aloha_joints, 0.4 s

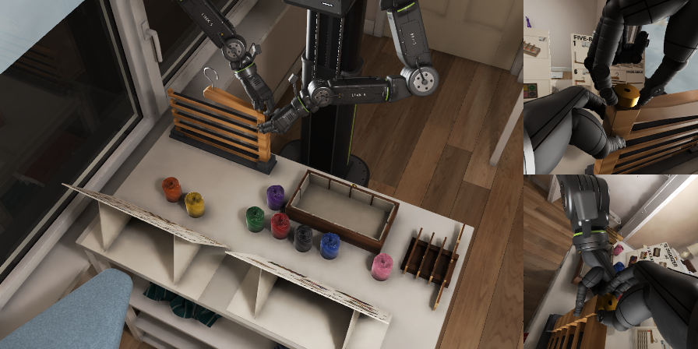R joints 109 25 -138 118 46 -15 54, 413 -17 273, 0 0 -100, 34 94 0, 20, tips 12 23 104, 20 54 105, 5 56 105, -8 34 52, -17 33 47. L joints 15 35 -56 115 12 -36 87, 418 -17 209, 0 -77 -64, -100 -1 1, 21, tips 11 -20 104, 18 -54 106, 8 -54 105, -9 -36 47, -19 -35 42. Torso joints 936. Base. Camera 1435 551 1463, -53 -30 -79, -46 89 -4
[0.263, 0.613, -0.973, 2.006, 0.207, -0.632, 1.518, 0.27, 0.011, -0.020, 0.104, 0.018, -0.054, 0.106, 0.008, -0.054, 0.105, -0.009, -0.036, 0.047, -0.019, -0.035, 0.042, 1.905, 0.440, -2.414, 2.066, 0.803, -0.261, 0.943, 0.24, 0.012, 0.023, 0.104, 0.020, 0.054, 0.105, 0.005, 0.056, 0.105, -0.008, 0.034, 0.052, -0.017, 0.033, 0.047, 0.936, 0.000, 0.000, 0.000]

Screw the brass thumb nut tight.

[0.264, 0.616, -0.975, 2.004, 0.209, -0.628, 1.515, 0.08, 0.016, -0.063, 0.080, 0.016, -0.027, 0.093, 0.005, -0.035, 0.096, -0.009, -0.036, 0.047, -0.019, -0.036, 0.042, 1.730, 0.550, -2.202, 2.153, 0.662, -0.658, 1.204, 0.05, 0.015, 0.045, 0.096, 0.018, 0.043, 0.101, 0.004, 0.043, 0.100, -0.008, 0.034, 0.049, -0.018, 0.034, 0.044, 0.936, 0.000, 0.000, 0.000]
